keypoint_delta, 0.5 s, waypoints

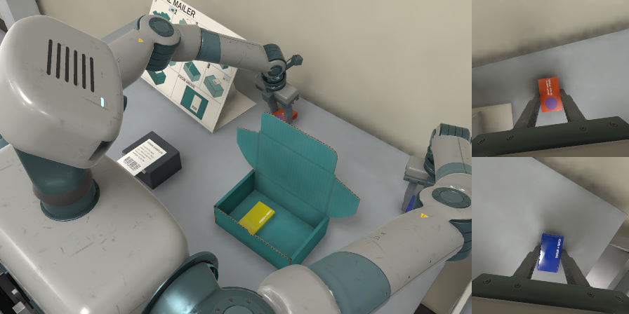R 467 1024 713, 0 100 0, 93 0 -37, 54. L 133 1022 1065, 19 97 18, 69 0 -73, 49. Base. Camera 1038, -1 75 66, 100 1 0

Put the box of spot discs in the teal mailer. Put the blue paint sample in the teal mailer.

R500428500507500497493500503 L500428501495500502505500494 B500500500
